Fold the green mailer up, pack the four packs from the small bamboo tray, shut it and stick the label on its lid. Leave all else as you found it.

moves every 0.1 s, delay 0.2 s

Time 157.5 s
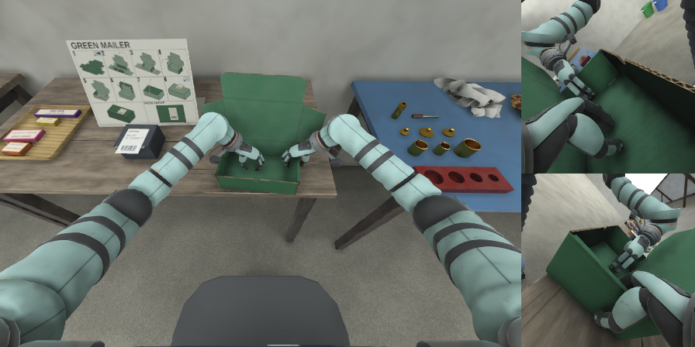C556 R529632347495600501401495513021t513525604i518559605m503560604e591591284 L492635347500600500400500500021t513477604i518443605m504444605e429594290 E500548

R501499500501500510500t503525490i499481494
R503499500502500511500t504526489 Li499501500
R503499499502500510500t504528488i499480493m501491497
R503499499501500507500 Lt499498500
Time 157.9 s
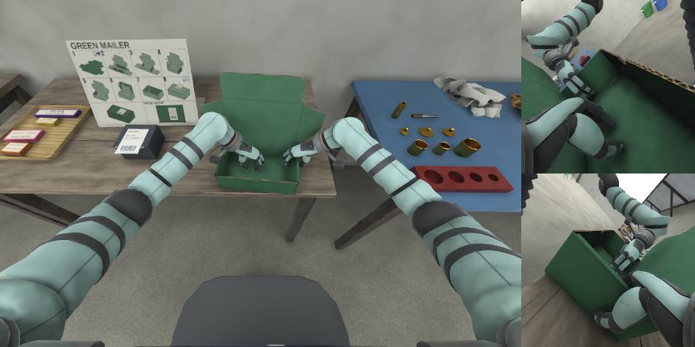C556 R528632347484599502402484513018t513526603i518555605m503557604e591593282 L491635347500600500400500500022t513478605i518444605m504444605e428594290 E500548

R500498500499500498500t504526488i499482493m500492497
R497498500498500490500
R495498500498499486500t503523489i499486494m500495499 Li500499500
R495499500498499486500t503524489 Lt500497500i500499501
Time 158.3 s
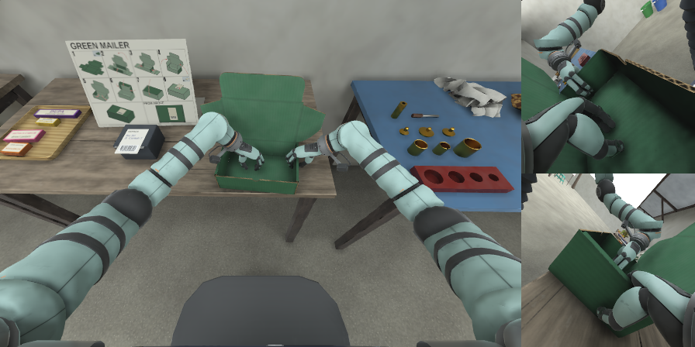C556 R529633347481598502403481513005t513532602i518548603m504550602e591595280 L491635347500600500400500500022t512479605i518445605m504444605e428594290 E500548

R496499500499500491500
Li500499501
Rt504525487
Li500498500
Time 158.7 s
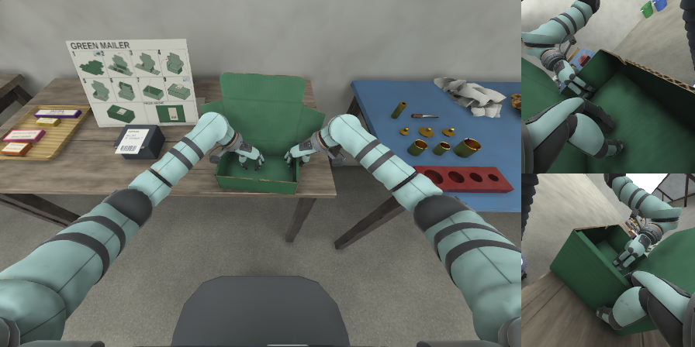C556 R529633347496600501401496513004t513531603i520547603m504549602e591590284 L491635347500600500400500500022t513478605i518445606m504444605e428594290 E500548

hold
Li500497500
L499504499
L499499498
L499492498
L500484497t500498499
Rt503524488i497486494m500495498 L499476496t500501500i500501500
